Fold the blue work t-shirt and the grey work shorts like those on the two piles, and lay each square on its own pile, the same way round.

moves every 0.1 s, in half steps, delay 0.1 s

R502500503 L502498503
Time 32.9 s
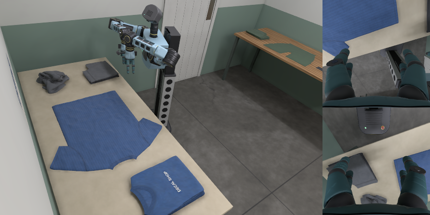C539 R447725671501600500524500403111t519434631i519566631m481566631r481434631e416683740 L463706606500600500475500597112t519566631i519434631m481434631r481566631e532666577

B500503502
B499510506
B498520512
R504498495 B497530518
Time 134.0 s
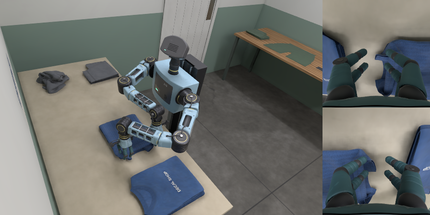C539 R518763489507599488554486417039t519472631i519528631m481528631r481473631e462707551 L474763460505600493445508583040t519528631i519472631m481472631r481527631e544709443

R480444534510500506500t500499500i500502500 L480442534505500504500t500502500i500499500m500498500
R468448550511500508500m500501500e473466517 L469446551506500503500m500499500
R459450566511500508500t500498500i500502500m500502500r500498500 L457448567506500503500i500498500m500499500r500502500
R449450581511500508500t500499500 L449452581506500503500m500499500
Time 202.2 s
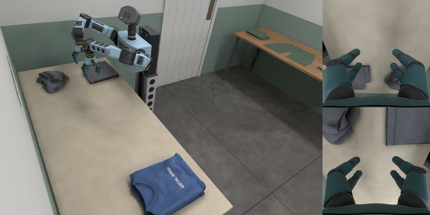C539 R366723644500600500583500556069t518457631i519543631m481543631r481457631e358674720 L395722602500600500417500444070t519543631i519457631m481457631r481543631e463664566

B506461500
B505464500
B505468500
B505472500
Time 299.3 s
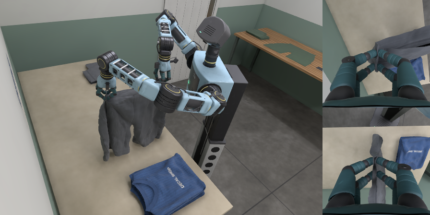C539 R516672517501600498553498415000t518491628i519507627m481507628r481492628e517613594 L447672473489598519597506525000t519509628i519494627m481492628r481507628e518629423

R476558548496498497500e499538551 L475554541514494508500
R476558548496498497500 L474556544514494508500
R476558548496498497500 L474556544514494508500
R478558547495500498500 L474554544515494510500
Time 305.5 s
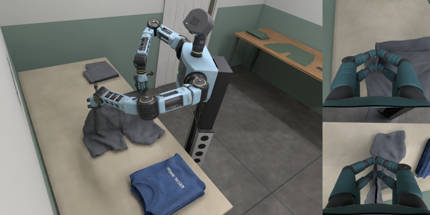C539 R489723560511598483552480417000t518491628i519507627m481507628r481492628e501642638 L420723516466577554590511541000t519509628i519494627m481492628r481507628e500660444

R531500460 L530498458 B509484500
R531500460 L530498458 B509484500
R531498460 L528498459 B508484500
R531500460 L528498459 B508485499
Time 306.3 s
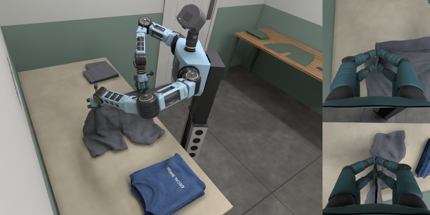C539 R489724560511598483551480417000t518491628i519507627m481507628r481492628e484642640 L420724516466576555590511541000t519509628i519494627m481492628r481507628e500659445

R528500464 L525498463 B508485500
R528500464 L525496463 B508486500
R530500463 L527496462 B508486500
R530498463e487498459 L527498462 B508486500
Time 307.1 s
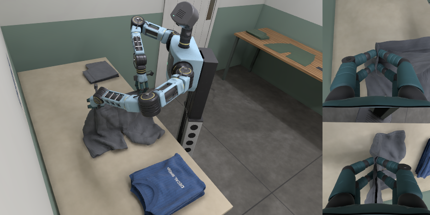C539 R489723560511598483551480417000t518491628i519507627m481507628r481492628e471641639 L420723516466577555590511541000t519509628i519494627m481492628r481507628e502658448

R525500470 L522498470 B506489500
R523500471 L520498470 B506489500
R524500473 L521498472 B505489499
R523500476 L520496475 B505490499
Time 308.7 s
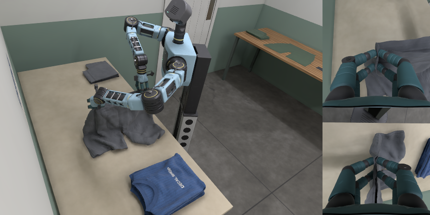C539 R490723559511598483551480417000t518491628i519507627m481507628r481492628e462642636 L421724515466577555591511541000t519509628i519494627m481492628r481507628e505658453

hold
hold
hold
R503500501500500500500
hold
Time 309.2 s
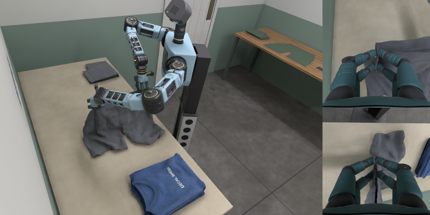C539 R490724559511598483551480417000t518491628i519507627m481507628r481492628e462643636 L421724515466577555591511541000t519509628i519494627m481492628r481507628e505658453

R502498503
hold
hold
hold
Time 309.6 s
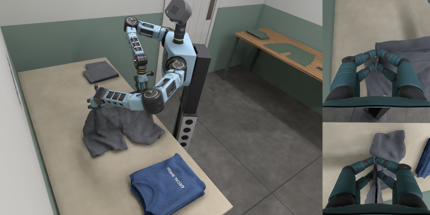C539 R490723559511598483551480416000t518491628i519507627m481507628r481492628e462642636 L421724515466577555591511541000t519509628i519494627m481492628r481507628e505658453

R505500502
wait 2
R500512509497500499500 L498508508
R495524516494500497500 L494522515499498498500
R489542525491500496500 L486540524498498497500
R482556533489498492500 L481554531498496497500
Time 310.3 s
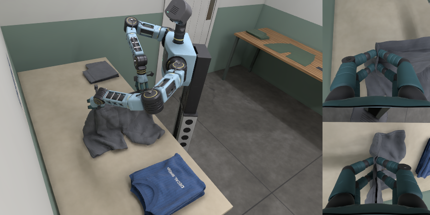C539 R489726560511598482551479417000t518491628i519507627m481507628r481492628e461645639 L420726516466577554591510541000t519509628i519494627m481492628r481507628e503659455

R479566537487498493500 L476562536497496495500
R477568538486498492500 L476566536497496495500
R479566537486500492500 L476564536497496495500
R479566537486500492500 L478562535498494497500
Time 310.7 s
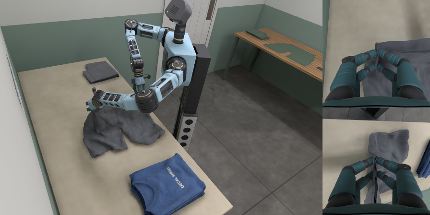C539 R485736565515596476550471419000t518491628i519507627m481507628r481492628e462652647 L416736521468579553590508543000t519509628i519494627m481492628r481507628e496663460

R482564537486500492500e514538550 L478560535496494497500
R482562537487500493500 L478558535496494497500
R482560537487498493500 L480556534498496497500
R481558536485498494500 L480554534498496497500
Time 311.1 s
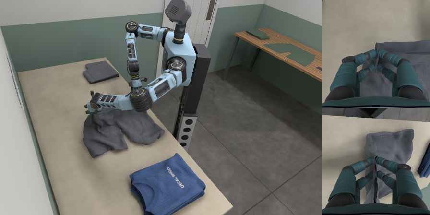C539 R481746570520593469549463421000t518491628i519507627m481507628r481492628e464658654 L412746527468580551589506545000t519509628i519494627m481492628r481507628e489668467

R484556537484500493500 L482552533498496497500
R485554536484500493500 L483550532501494497500
R485552536486500492500 L483548532502494499500
R484552534486500492500 L484546529503494501500
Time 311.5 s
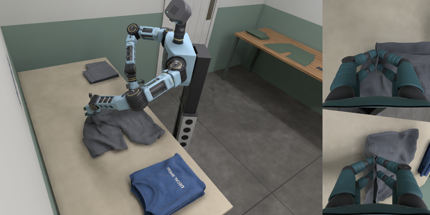C539 R478754575523590463547456424000t518491628i519507627m481507628r481492628e467663659 L409754531469581550588504547000t519509628i519494627m481492628r481507628e486673472

R483550532485500490500 L484544529503494501500
R483548532483500491500 L484544529503496498500
R483546532484500493500 L484544529503496498500
R485544531484500493500 L486540528503496498500
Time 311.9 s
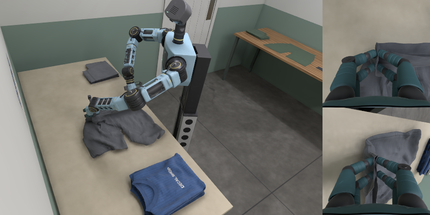C539 R475763580529584455545446428000t518491628i519507627m481507628r481493628e472672666 L406763537469580551587502550000t519509628i519494627m481492628r481507628e483680482

R487544530486500492500 L487540526503494501500
R487540530486500492500 L487536526503494501500
R489534525487500493500 L489530522
R490526519490502494500 L491522517502496499500
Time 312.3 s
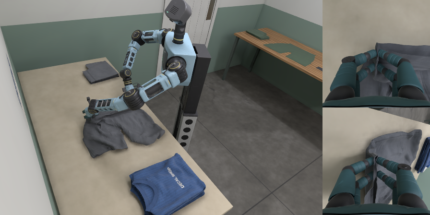C539 R472770585533579448542439433000t518491628i519507627m481507628r481493628e477679669 L403769541468579552586501552000t519509628i519494627m481492628r481507628e481686489

L496514509
hold
R501502502498500501500
hold
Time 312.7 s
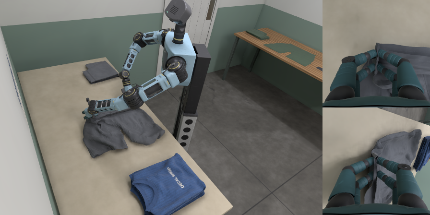C539 R471772587534577445540436435000t518491628i519507627m481507628r481493628e479681669 L402772543468579552585500553000t519509628i519494627m481492628r481507628e481687492

hold
hold
B502497500
B506488500
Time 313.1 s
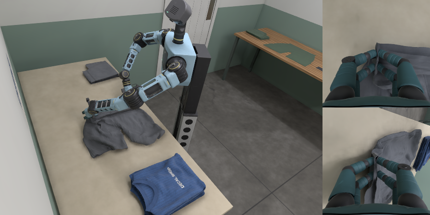C539 R471773587534576445541436435000t518491628i519507627m481507628r481493628e479681670 L402772543468579552585500553000t519509628i519494627m481492628r481507628e481688493

B513476500
B519464500
B524455500
R499500507 B527448499
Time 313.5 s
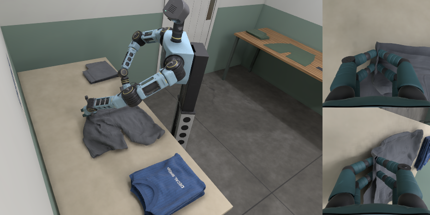C539 R465772597534577445541436435000t518491628i519507627m481507628r481493628e471681683 L395772553468579552585500553000t519509628i519494627m481492628r481507628e473688507

B529445499
B529446500
L503496498501500502500 B526451500
B522457500
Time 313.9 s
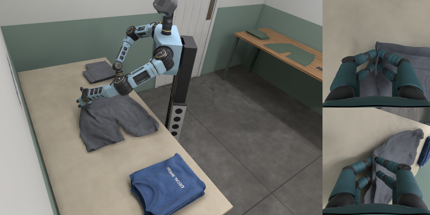C539 R451773620534576445540435435000t518491628i519507627m481507628r481493628e457681705 L381772577468579552585500553000t519509628i519494627m481492628r481507628e459687528

B518467500
B512479500
B505491500
hold
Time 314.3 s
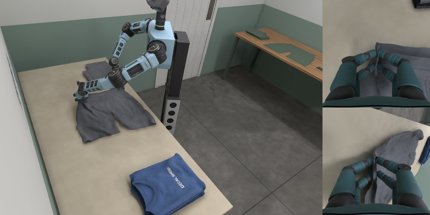C539 R443773633534576445540435435000t518491628i519507627m481507628r481493628e451681715 L373772589468579552585500553000t519509628i519494627m481492628r481507628e453688537

hold
hold
hold
hold
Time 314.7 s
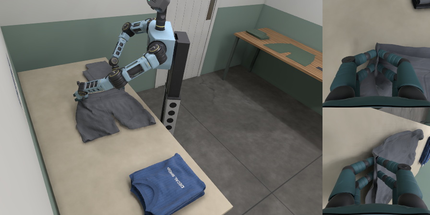C539 R444772631534577445541436435000t518491628i519507627m481507628r481493628e451681715 L374772588467579552585500553000t519509628i519494627m481492628r481507628e453688537

hold
L503498498
hold
hold
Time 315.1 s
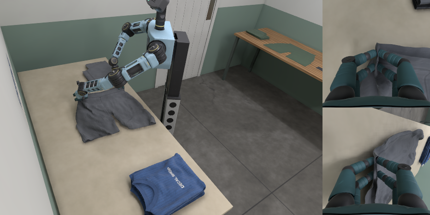C539 R443772632534576445540435435000t518491628i519507627m481507628r481493628e451681715 L374772589468579552585500553000t519509628i519494627m481492628r481507628e453688537

hold
hold
R501504502 L502502499
R503510501 L503510496
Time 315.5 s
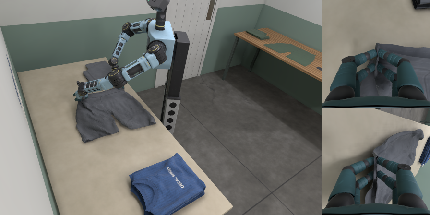C539 R443772632534576445540436435000t518491628i519507627m481507628r481493628e451681715 L374772588467579552585500553000t519509628i519494627m481492628r481507628e453688537

R504516503 L502516495
R504520503 L501520493
R502516503 L500516496
R504510503i500465472r500536470 L501512497
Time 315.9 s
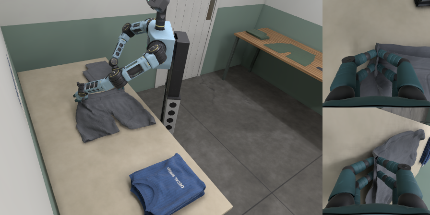C539 R443775632534576445540435435000t518491628i519507627m481507628r481493628e451683714 L374774588468579552585500553000t519509628i519494627m481492628r481507628e454689540

R504504503t500518490i500473482m500471480r500528481 Lt500481490i500526483m500528481r500472481
Rt500503499i500493497m500493496r500507496 Lt500498499i500505498m500507497r500493497
Rt500491502i500510503m500509502r500491502 Lt500509503i500489504m500491503r500510503
Rt500489503i500512504m500512503r500488503 Lt500511503i500486504m500488503r500513503
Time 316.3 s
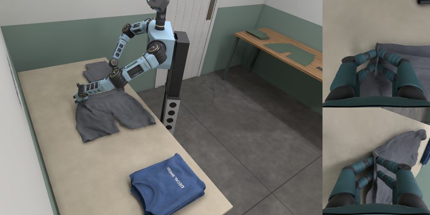C539 R443776632534576445540435435000t518491628i519507628m481508628r481492628e452684714 L374776588468579552585500553000t519509628i519494627m481492628r481507628e454691542

Rt501489503i500514504m500513503r500487503 Lt500511503i500485504m500486503r500513503
Rt500496502i500507502m500507502r500493502 Lt500505501i500492502m500493502r500507502
Ri500502500r500498500 Lt500501500i500498500m500498500r500502500
Rt500499500i500502500m500503500r500498500 Lt500502500i500497500m500497500r500503500
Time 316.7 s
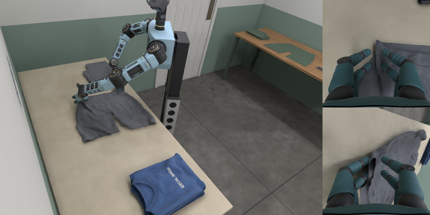C539 R444776633534576445540435435023t518480632i519519631m481520631r481480631e452684714 L374776587467579552585500553024t519520631i519480631m481480631r481520631e454691542

R500498500m500502500 L502496499
R499496503t500495499i500505500m500505500r500495500 L501496497t500505500i500494500m500494500r500505500
R498496505 L497494495r500504500
R497494506t500495500i500505500m500505500r500495500 L497494495t500505500i500495500m500495500r500505500
R498494508t500496500i500504500r500496500 L497494495t500505500i500495500m500495500r500505500
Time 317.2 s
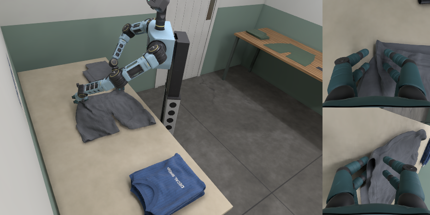C539 R443776633534576445540435435031t518476631i519524631m481524631r481476631e452683714 L373776587467579552585500553034t519525631i519475631m481475631r481525631e454691542

R496492509t500496500i500505500m500504500r500496500 L500492496t500505500i500495500m500495500r500505500
R497490511504500503500r500497500 L503486494500496496500r500504500
R493484513507500505500t500497500i500504500m500504500r500497500 L506478490498490492500t500503500i500497500m500497500r500503500
R493476516510500506500 L511464487498486488500
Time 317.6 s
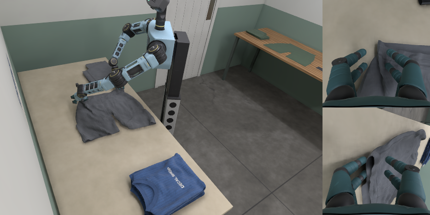C539 R442775635533577446541436435041t518471631i519528631m481528631r481472631e452682716 L372774586468579552584499554044t519530631i519470631m481470631r481530631e453689541

R490466519513500507500t500497500i500503500m500503500r500497500 L514452481496482484500i500498500m500498500r500502500
R489458522514500508500 L519438473497480481500t500501500
R488452523514500508500t500497500i500503500m500503500r500497500e490450515 L525432468497480481500t500501500i500498500m500498500r500502500
R488452520514500508500 L528432464497480481500
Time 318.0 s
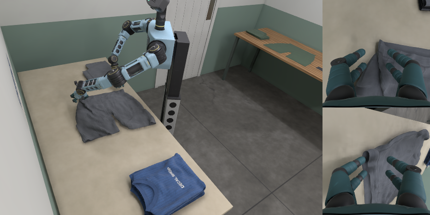C539 R440770638530581450543442431046t518469631i519531631m481531631r481469631e451677718 L374768583469582547579495561047t519532631i519468631m481468631r481532631e452683534

R491454517514498508500t500498500i500502500m500503500r500497500 L527436462498480480500t500502500i500498500m500498500r500502500
R493458513511494508500r500498500 L529448461501474481500
R496464509508488510500t500498500i500502500m500502500r500498500 L529456461502468483500t500502500i500498500m500498500r500502500
R497466506505484509500t500499500 L529462461503464485500
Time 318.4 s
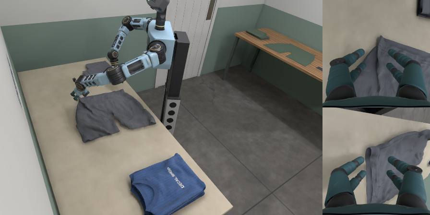C539 R438763641527586457546449427050t518467631i519533631m481533631r481467631e450670720 L378758577472586543570488570051t519533631i519467631m481467631r481533631e453673524

R497468504503480510500t500498500i500502500m500502500r500498500 L529466461505460484500t500502500i500498500m500498500r500502500
R497468504500480509500 L530468458505460484500
R497468502500480509500t500498500i500502500m500502500r500498500 L531468457505458484500t500502500i500498500m500498500r500502500e517454468
R497470502500480509500 L532468455505458484500e519456469
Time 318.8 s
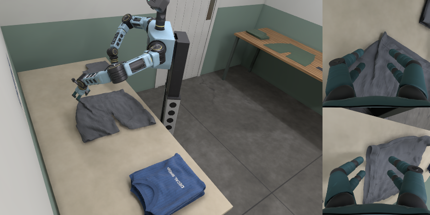C539 R438758642526588461556453431053t518465631i519535631m481535631r481465631e450666721 L382753571471588539552481583054t519535631i519465631m481465631r481535631e456666517

R495470503501480511500t500498500i500502500m500502500r500498500 L534468454505458484500t500502500i500498500m500498500r500502500
R495470503503480510500t500499500i500502500 L536470453505458484500t500501500
R497470502503480510500t500498500i500502500m500502500r500498500 L536470450505458484500t500502500i500498500m500498500r500502500
R496470500503480510500t500499500i500502500r500498500 L538470449505458484500t500501500
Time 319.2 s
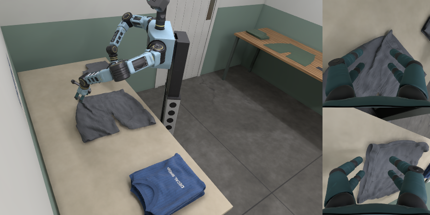C539 R436752642525590465567458439057t518463631i519537631m481537631r481464631e450662721 L388747562470589534526474593058t519537631i519463631m481463631r481537631e462657510

R496472500500480509500t500498500i500502500m500502500r500498500 L540472448505458484500t500502500i500498500m500498500r500502500
R493472499500480509500r500498500 L540474448503460485500r500502500
R493472499500478509500t500498500i500502500m500502500r500498500 L541474445503460485500t500502500i500498500m500498500r500502500e547492465
R493472499501480511500e492480493 L542474444504460486500e550496463
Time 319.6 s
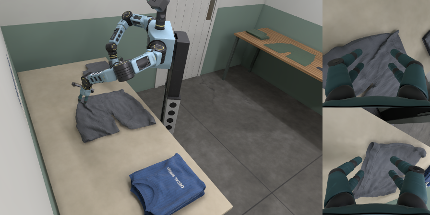C539 R435748642524592469575462446061t518461631i519538631m481538631r481462631e449660721 L394743553471591529502470595061t519539631i519462631m481462631r481538631e469654504

R493472499503480510500t500498500i500502500m500502500r500498500e492482493 L543474442505458484500t500502500i500498500m500498500r500502500e553496464
R492472498503480510500t500499500e491480491 L545474441505458484500t500501500i500498500
R492474498503480510500t500498500i500502500m500502500r500498500 L544476439505458484500t500502500i500498500m500498500r500502500
R490474499501480511500t500499500i500502500 L546478438505458484500t500501500i500498500m500498500r500502500
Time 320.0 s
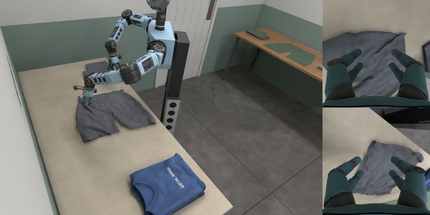C539 R434744642523593472582466454064t518460631i519540631m481540631r481460631e448658720 L400739545472593525480469593064t519540631i519460631m481460631r481540631e476653499

R492476498500480509500t500498500i500502500m500502500r500498500 L546478435505458484500t500502500i500498500m500498500r500502500
R492476498500480509500i500502500 L549480436505458484500m500498500
R491478496500480509500t500498500i500502500m500502500r500498500 L550480433503458485500t500502500i500498500m500498500r500502500
R491478496503480510500r500498500 L552482432503460485500
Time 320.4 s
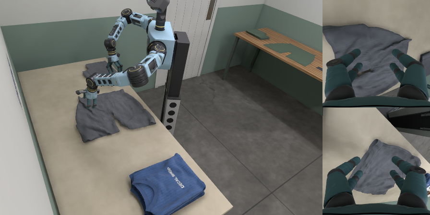C539 R432740642521595475589471465068t518458631i519542631m481542631r481458631e447655719 L408736533475594521453469583068t519542631i519458631m481458631r481542631e489653494

R489478497503480510500t500498500i500502500m500502500r500498500 L553482430503460485500t500502500i500498500m500498500r500502500
R488478495501480511500t500499500m500502500r500498500 L553484427506460485500t500501500r500502500
R488480495501480511500t500498500i500502500m500502500r500498500 L554486424505458484500t500502500i500498500m500498500r500502500
R490480494501480511500t500499500m500502500 L556486423505458484500t500501500i500498500m500498500r500502500
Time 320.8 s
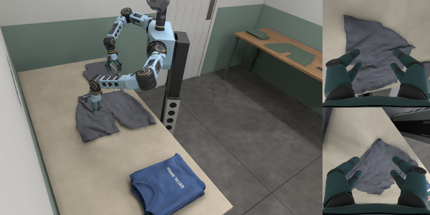C539 R430736641518596479594477475071t518456631i519543631m481543631r481457631e446654718 L416733521478596518433472569071t519544631i519457631m481457631r481543631e500655491

R490482494501480511500t500498500i500502500m500502500r500498500 L558486422503458485500t500502500i500498500m500498500r500502500
R490482494500480509500t500499500 L559488421503458485500
R488484495502480508500t500498500i500502500m500502500r500498500 L561490420503458485500t500502500i500498500m500498500r500502500
R487484493502480508500i500502500 L562492418505458484500
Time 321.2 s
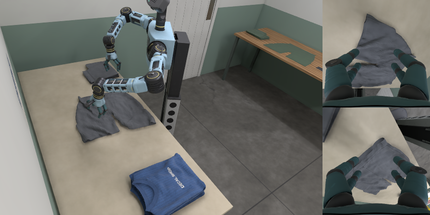C539 R428734640515597481597482484074t518454631i519545631m481545631r481455631e445652717 L424731510482597516418476553075t519546631i519455631m481455631r481545631e508657491

R487484493501480511500t500498500i500502500m500502500r500498500 L561492416505458484500i500498500m500498500r500502500
R487486493501480511500i500502500 L563494415505458484500t500501500i500498500
R487488493501480511500m500502500r500498500 L563494415503460485500t500501500m500498500r500502500
R490490494500484509500 L557496425502466487500
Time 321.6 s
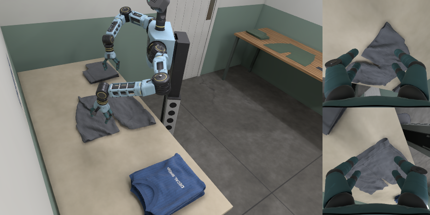C539 R425731638512598484599488497078t518452631i519547631m481547631r481453631e444651714 L435730494487598515405483528078t519547631i519453631m481453631r481547631e518659491

R493492495501486506500e492486486 L546496443501472490500
Re494488490 L529498466
R498498501 L515498482500492496500
hold
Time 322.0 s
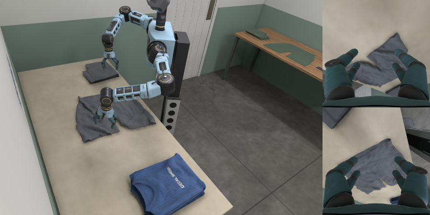C539 R424730637510598485600491504079t518452631i519547631m481548631r481452631e443649713 L442730485490598515402488514079t519547631i519453631m481452631r481548631e521659492

L503498501
hold
hold
B502501505
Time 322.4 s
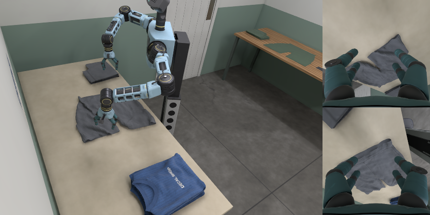C539 R423730637510598485599491504079t518452631i519547631m481548631r481452631e443649713 L443730484491598515402489513079t519548631i519453631m481452631r481548631e521659492

B509502518
B519504536
B527507551
R494502497500500500500 B531509560
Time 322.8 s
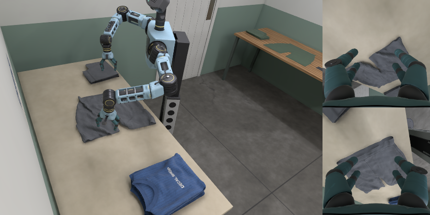C539 R418730629510598486599491511079t518452631i519547631m481548631r481452631e428649703 L448729478490598514401489506079t519548631i519453631m481452631r481548631e526659490

B531509561
B528507555
B521506542
B512503524
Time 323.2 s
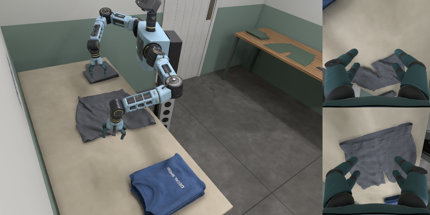C539 R404730605513598488596491528079t518452631i519547631m481548631r481452631e404649682 L460731461488598513401489489079t519548631i519453631m481452631r481548631e536659488

hold
hold
hold
hold
